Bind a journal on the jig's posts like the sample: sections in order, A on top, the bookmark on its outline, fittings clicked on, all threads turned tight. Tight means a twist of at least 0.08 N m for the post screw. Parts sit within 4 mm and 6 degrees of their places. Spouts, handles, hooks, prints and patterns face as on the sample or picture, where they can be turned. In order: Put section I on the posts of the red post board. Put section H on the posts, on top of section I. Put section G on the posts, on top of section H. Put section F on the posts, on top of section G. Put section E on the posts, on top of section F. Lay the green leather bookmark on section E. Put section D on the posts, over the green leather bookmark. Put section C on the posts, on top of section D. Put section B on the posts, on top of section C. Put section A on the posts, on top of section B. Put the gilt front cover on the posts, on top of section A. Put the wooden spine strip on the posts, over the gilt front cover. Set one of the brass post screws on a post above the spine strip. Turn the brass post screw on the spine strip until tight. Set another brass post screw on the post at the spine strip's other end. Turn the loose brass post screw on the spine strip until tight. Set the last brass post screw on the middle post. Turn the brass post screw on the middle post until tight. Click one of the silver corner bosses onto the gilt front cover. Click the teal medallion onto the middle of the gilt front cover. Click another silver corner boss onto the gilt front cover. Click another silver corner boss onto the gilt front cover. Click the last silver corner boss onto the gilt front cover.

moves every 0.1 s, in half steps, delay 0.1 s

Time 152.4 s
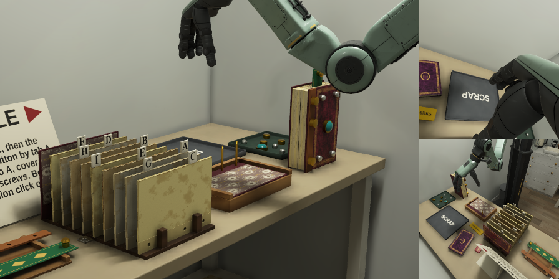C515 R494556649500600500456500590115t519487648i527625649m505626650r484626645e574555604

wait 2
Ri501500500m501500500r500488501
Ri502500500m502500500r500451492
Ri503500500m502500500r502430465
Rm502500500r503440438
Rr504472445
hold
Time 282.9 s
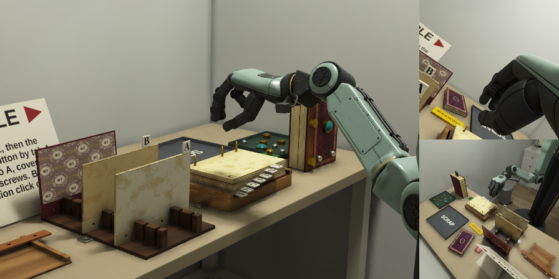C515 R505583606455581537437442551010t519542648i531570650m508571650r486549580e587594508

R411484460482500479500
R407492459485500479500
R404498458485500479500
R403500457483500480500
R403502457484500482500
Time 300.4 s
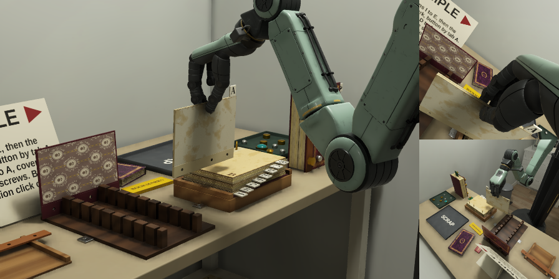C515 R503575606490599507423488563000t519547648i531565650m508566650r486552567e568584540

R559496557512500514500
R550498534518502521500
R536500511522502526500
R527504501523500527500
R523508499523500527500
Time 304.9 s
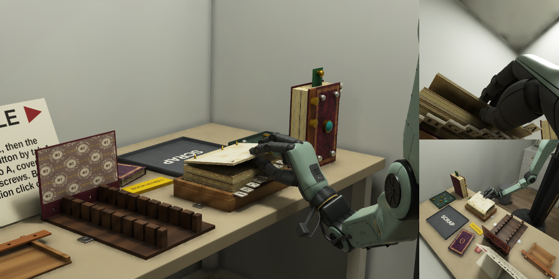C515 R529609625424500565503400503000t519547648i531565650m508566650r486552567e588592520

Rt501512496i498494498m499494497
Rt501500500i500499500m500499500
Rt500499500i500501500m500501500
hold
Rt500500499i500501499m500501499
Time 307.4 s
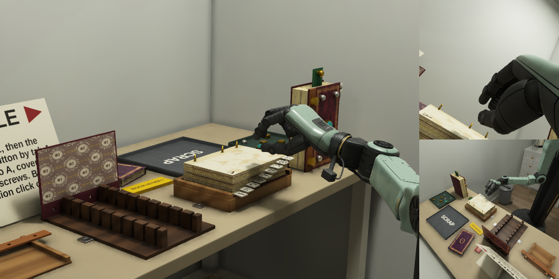C515 R531597619432548555463412531009t520542649i531570650m508571650r487548575e591594496

R459468480486500483500
R457470481486500483500
R456472482486500483500
R455472481486500483500
R453470479486498483500
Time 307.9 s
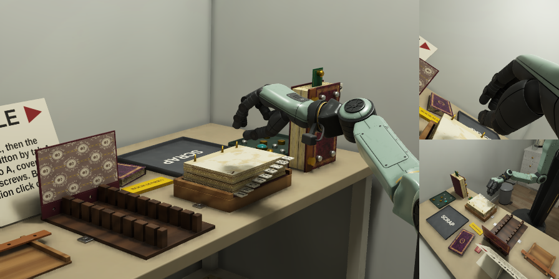C515 R518589613443567547448426543010t520542648i530571650m508571650r487548579e592594497

R449468480486498483500
R446470480484500482500
R438472480485500479500
R419474482483500477500
R400480488482500479500
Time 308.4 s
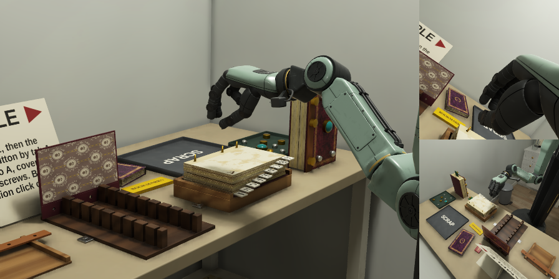C515 R505582607455581537437442551010t520542648i530571650m508571650r487548579e588594507

R391490493484500482500
R390496497487500485500
R391500499488500486500
R389500500488498486500
R389502500488498486500
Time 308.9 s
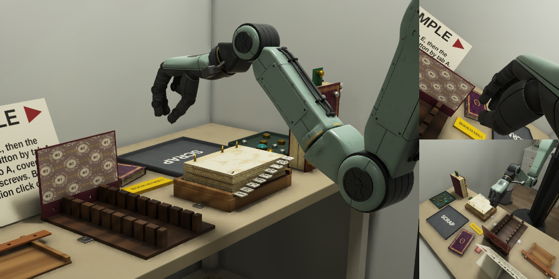C515 R476580604470592525429461559010t520542648i530571650m508571650r487548579e567588526

R389502500488500486500
R389502500490500488500
R391502501490500488500
R395502500490498488500
R411506500491498489500
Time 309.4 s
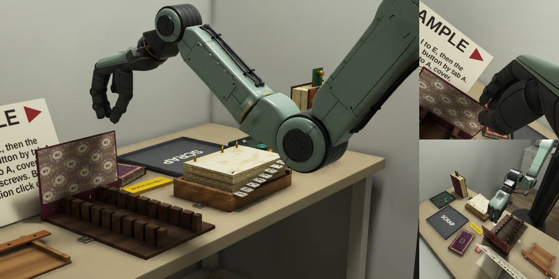C515 R443581604485598513424480562010t520542648i530571650m508571650r487548579e537570539

R443520501495500494500
R476528502499500498500
R496520501
hold
hold
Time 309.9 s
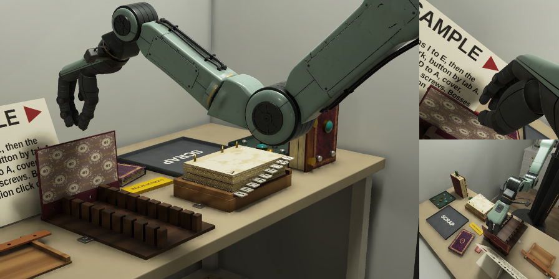C515 R432585604490599509423486563010t520542648i530571650m508571650r487548579e531565540

R501502502
hold
hold
R498512504
R494526508
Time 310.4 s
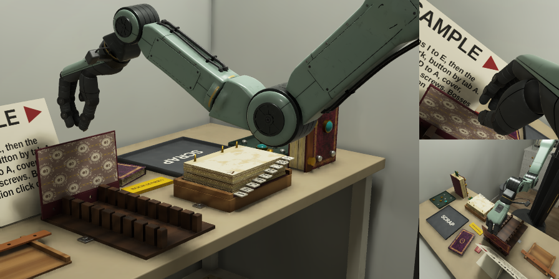C515 R433585604489599509423486563010t520542648i530571650m508571650r487548579e532566540

R492536507
R497540503
R500538500
R503530500500500500500
R502520499
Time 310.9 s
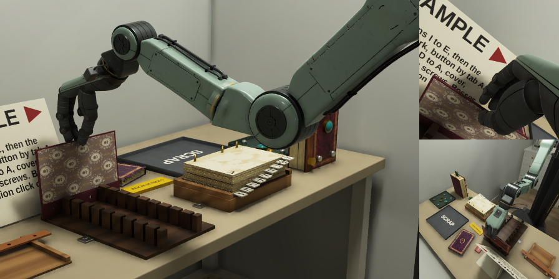C515 R432595605489599509423486563010t520542648i530571650m508571650r487548579e533567539

R500508500
hold
hold
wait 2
Rt500501501i500497500m500497500
Rt500504501i500494500m500495500
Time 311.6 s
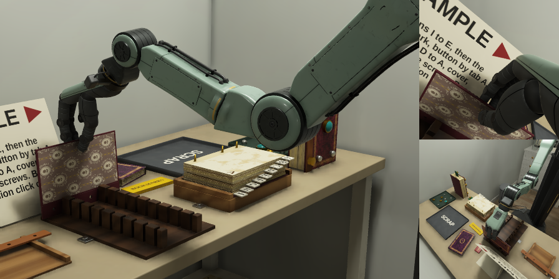C515 R432597605489599509423486563010t520542648i530571650m508571650r487548579e533568539

Rt500504500i500494500m500494500
Rt500506500i500494500m500494500
Rt500503499i500498499m500499499
Rt501513496i499494497m499496497r500500498
R500494500t502522491i498491495m499492494r500500496
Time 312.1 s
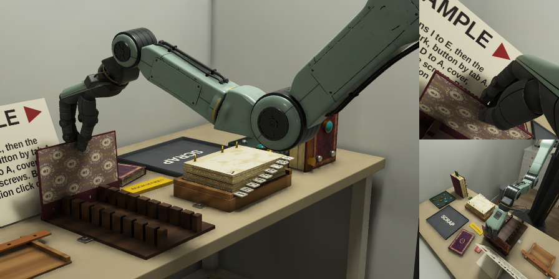C515 R432597605489599509423486563001t520545649i531565650m509565650r487548579e533568539

R502476499499500498500t503526489i497488495m499489494
R503456497t503524490r500500496
R504444499497500497500i497487495r500500497
R510438505m498489495r500500497
R521426521r500501497
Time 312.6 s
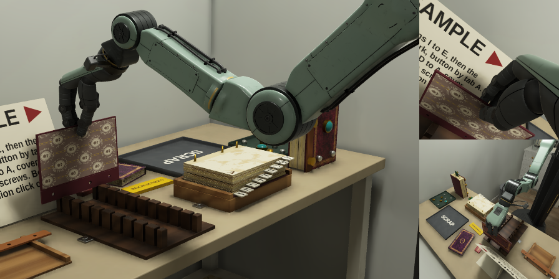C515 R433587605491599508423488563000t520548648i531564650m509565649r487548574e531565541

R534422540
R547430558r500501497
R557446570500500500500
R563470577r500501497
R566488583
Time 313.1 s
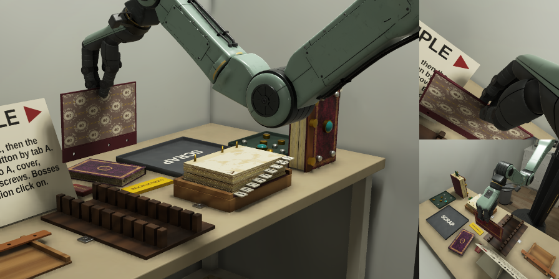C515 R446569621491599508423488563000t520548648i531565650m507565650r486550569e533560552

R568496586
R570496585m500488494r500502499
R570496585
R570496579503500503500
R579496564507500508500
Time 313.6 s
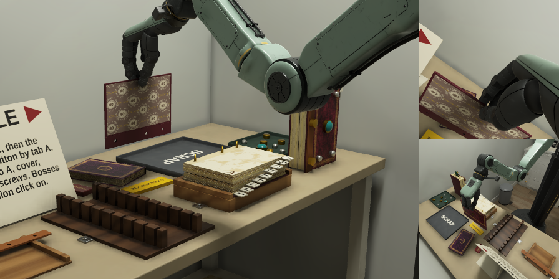C515 R465568644490599508423487562000t520548648i531565650m509565650r486552567e543557565

R583500539512500514500
R578500502518500521500
R570504474521500524500
R567508461522502526500
R567512461522500529500
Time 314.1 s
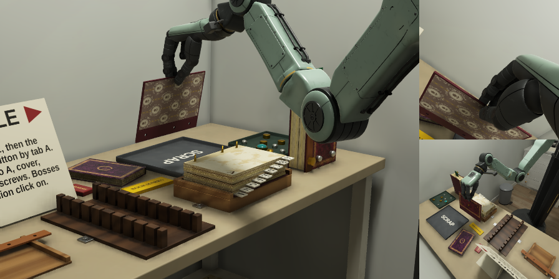C515 R485569645471593524428462559000t520548648i531565650m509565650r486552567e561574555

R568516463522500529500
R568518463522500529500
R565522463522500529500
R562524465523500527500
R558526469523500527500
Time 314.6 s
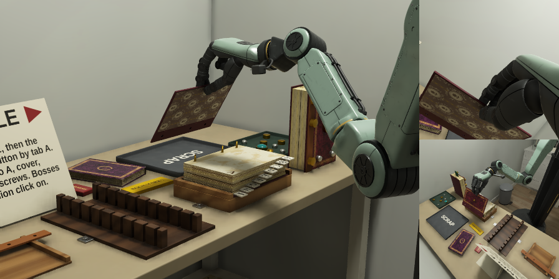C515 R501572637450576541441436548000t520548648i531565650m509565650r486552567e577588535

R555528472521500527500
R547526475517500523500
R541524481514500520500
R537524482516498518500
R535524483516498518500
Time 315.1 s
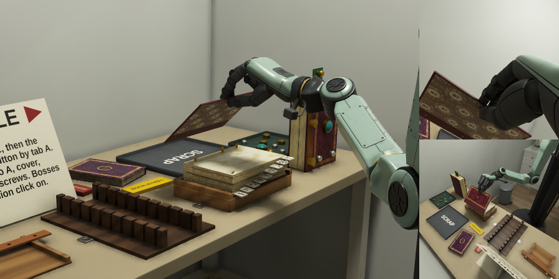C515 R514578630436555553457417535000t520548648i531565650m509565650r486552567e587593514

R534522484513500518500
R532524485513500518500
R531526484516500518500
R532526485516500518500
R534528487516500518500
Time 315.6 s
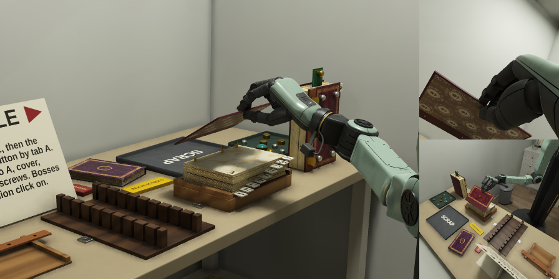C515 R523584626428536559472407523000t520548648i531565650m509565650r486552567e590594505

R527532495514500517500
R514536504512500514500
R505524506
R501510504
hold
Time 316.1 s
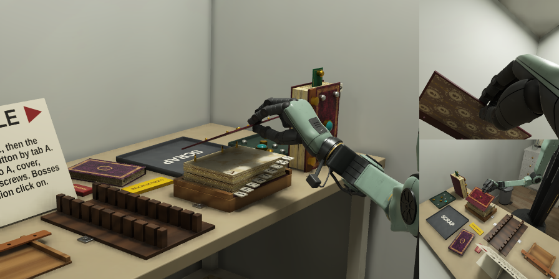C515 R528591626425522562483402513000t520548648i531565650m509565650r486552567e590594506

hold
R500506497502500506500
R503514497505500509500
R505516496507500508500
R505516496508500509500
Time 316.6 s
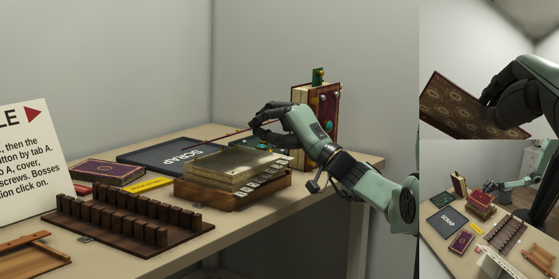C515 R529593625424517563487401511000t520548648i531565650m509565650r486552567e590594507

R505518496506500510500t502522491
R505518496505502509500
R503518497507502508500
R502518496508500509500
R503518497508500509500
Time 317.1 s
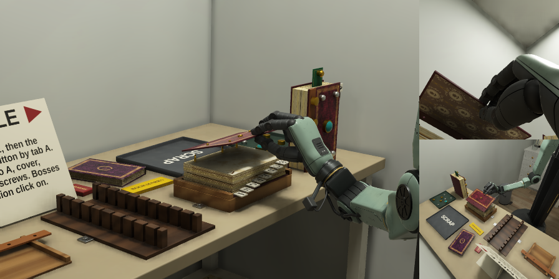C515 R530597624424506564496400505000t520548648i531565650m509565650r486552567e590594510

R503518497508500509500
R502518499508500509500
R502518499505500509500
R502520499504500507500
R502520499504500505500
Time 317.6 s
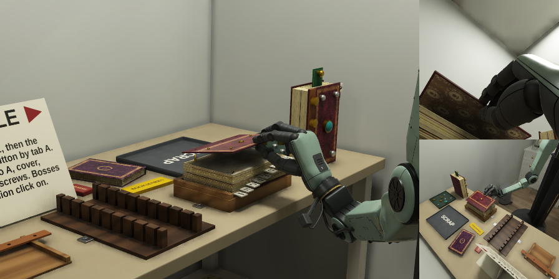C515 R531603624424495565505400498000t520548648i531565650m509565650r486552567e588593518

R502520499503500503500
R500518500
R499516498
R500514500501500502500
R500508500
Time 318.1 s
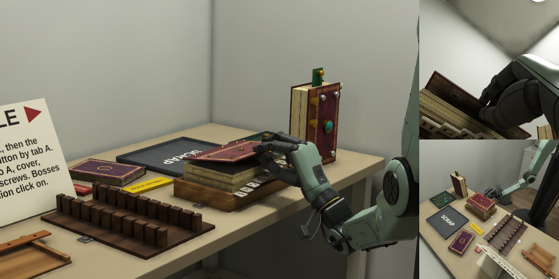C515 R531608623424492565507400496000t520548648i531565650m509565650r486552567e587592524

hold
hold
hold
Rt501511496i498493497m499493496
R500500500t501500500i500499500m500499500
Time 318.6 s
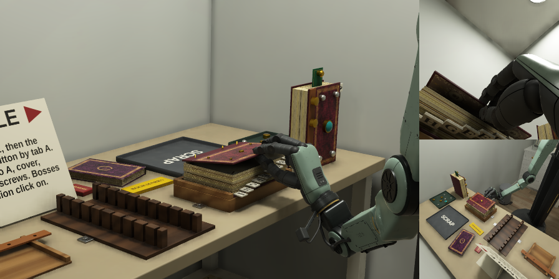C515 R531608624424492565507400496000t520548648i531565650m509565650r486552567e587591524

Rt500499500i500501500m500501500
hold
Rt500500499i500501500m500501500
Ri500501500m500501500
Rt500497500i500504500m500504500
Rt500497500
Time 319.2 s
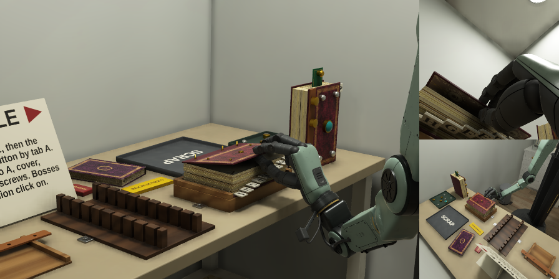C515 R531608624424492565507400496003t520545648i531567650m509567650r486552567e587591524

Rt500497500
Rt500497500
R500502500497500497500
R498504501496498493500
R498504501494498490500
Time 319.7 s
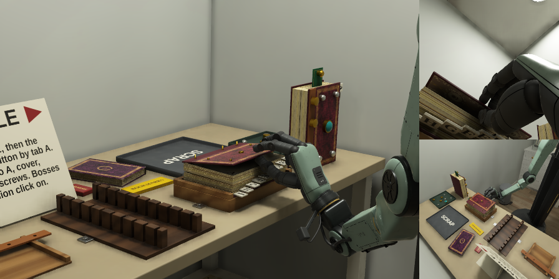C515 R531608624424494565505400497008t520544647i531570650m509571650r486552567e587592523

R500504500492498491500t499496501
R500504500492498491500
R498504501492500488500t499495502
R498502501491500487500
R498496501488498486500t499493502
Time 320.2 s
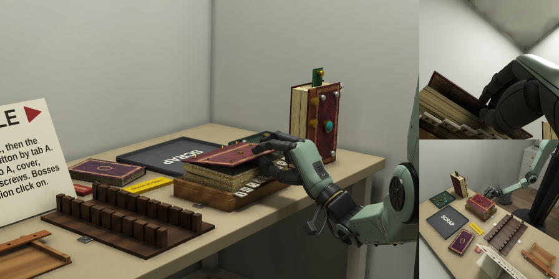C515 R530609624423508563494400505006t520546647i531570650m509571650r486552567e589593516

R498488501486500483500t500492502
R500484500484500482500
R506486495487500485500
R516492489492502491500
R521490485493500492500
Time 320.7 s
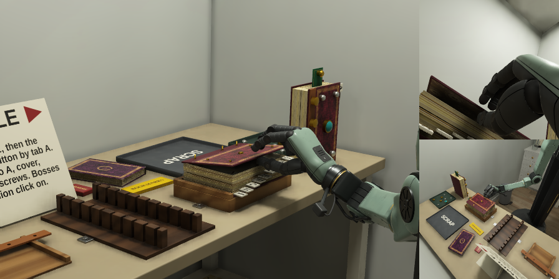C515 R531607623425525561480403516013t520539649i531570650m509571650r486552567e590594507

R518474484490500488500t500501500
R509460489487500482500t500503500r500500501
R496456495486500480500t500504500r500498505
R490456503483500480500t500503500m499500500r500499506
R487460506482500479500t500502500r500499506
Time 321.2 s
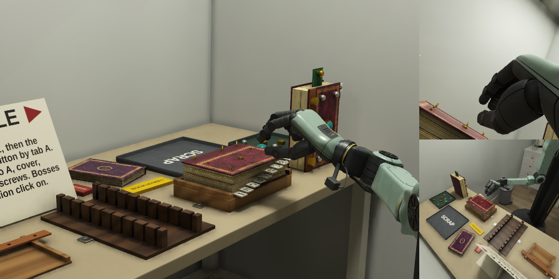C515 R533598620431546556465411529010t520541649i531570650m509571650r487551571e591594498

R480464507482500479500r500499506
R471470509483500480500r500498505
R468474512483500480500r500498505
R468474515483500477500
R468472515482500476500
